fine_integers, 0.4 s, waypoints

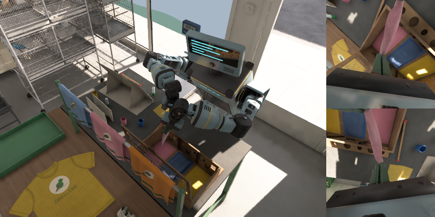R 490 -35 238, 0 1 -100, 40 -91 -1, 2. L 606 21 237, 22 -28 -94, -39 85 -34, 2. Base. Camera 1199 561 1242, -51 -48 -72, -69 73 0
48982,-3488,23782,-30657,-6469,-39,231,60586,2106,23718,-6486,28737,-4851,204,0,0,0

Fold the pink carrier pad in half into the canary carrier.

52559,-2579,23601,-31206,-2848,-4,0,65141,48,23549,-3107,28853,-6047,104,1,33,2
